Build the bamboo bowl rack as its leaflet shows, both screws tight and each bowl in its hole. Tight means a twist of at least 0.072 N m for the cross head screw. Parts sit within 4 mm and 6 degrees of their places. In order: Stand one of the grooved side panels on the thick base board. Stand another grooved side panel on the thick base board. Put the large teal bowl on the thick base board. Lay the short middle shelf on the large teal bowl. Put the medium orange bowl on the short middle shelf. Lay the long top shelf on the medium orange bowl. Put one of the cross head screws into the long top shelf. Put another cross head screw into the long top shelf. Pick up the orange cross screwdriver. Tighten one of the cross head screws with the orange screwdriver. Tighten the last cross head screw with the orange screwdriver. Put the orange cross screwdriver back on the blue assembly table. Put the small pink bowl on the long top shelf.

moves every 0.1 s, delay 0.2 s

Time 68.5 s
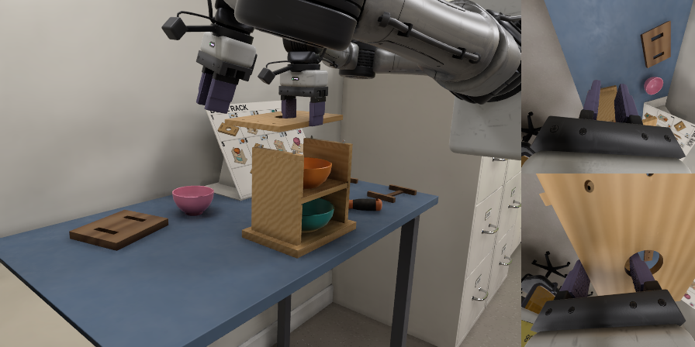C515 R525529481501600503428499569063e567493549 L478516426472596506452480585026e507482344

R514512487
R507511493501500499500
R502510498
R499508500
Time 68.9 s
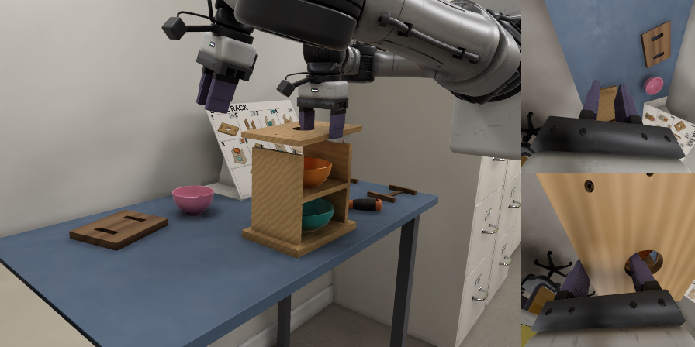C515 R533535473502600503428499569063e566496546 L478516426471596506452480585026e507482344

R500507501
R500506501499500502500
R500505501498500502500
R500504501498500502500
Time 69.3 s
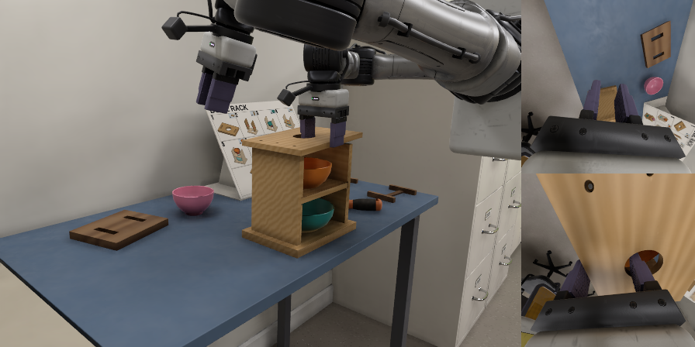C515 R533538473503600504428499569063e565498546 L478516426471596506452480585026e507482344

R500503500499500502500
R500502500499500502500
hold
hold
